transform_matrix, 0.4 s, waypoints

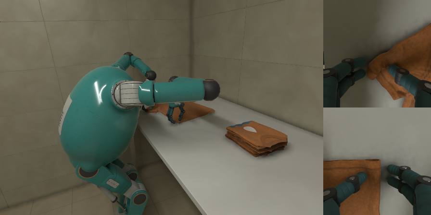R 384 -48 17, 1 -1 -100, -99 -14 -1, 34, tips 0 -26 145, 12 24 146, -12 25 146. L 294 220 24, -20 -3 -98, 97 13 -20, 38, tips 0 27 145, 12 -27 147, -12 -27 147. Base. Camera -102 -993 490, 36 87 -34, 91 -40 -5
right matrix: 0.138 -0.990 0.014 0.384 -0.990 -0.138 -0.005 -0.048 0.007 -0.013 -1.000 0.017; gripper: 0.034; thumb: 0.000 -0.026 0.145; index: 0.012 0.024 0.146; middle: -0.012 0.025 0.146
left matrix: -0.130 0.971 -0.200 0.294 0.991 0.127 -0.030 0.220 -0.004 -0.202 -0.979 0.024; gripper: 0.038; thumb: 0.000 0.027 0.145; index: 0.012 -0.027 0.147; middle: -0.012 -0.027 0.147
base: 0.000 0.000 0.000

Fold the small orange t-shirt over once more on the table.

right matrix: 0.139 -0.990 0.007 0.387 -0.990 -0.139 -0.007 -0.048 0.008 -0.006 -1.000 0.015; gripper: 0.021; thumb: 0.000 -0.020 0.145; index: 0.012 0.017 0.146; middle: -0.012 0.017 0.146
left matrix: -0.139 0.970 -0.201 0.296 0.990 0.135 -0.032 0.221 -0.004 -0.204 -0.979 0.021; gripper: 0.023; thumb: 0.000 0.019 0.145; index: 0.012 -0.020 0.147; middle: -0.012 -0.020 0.147
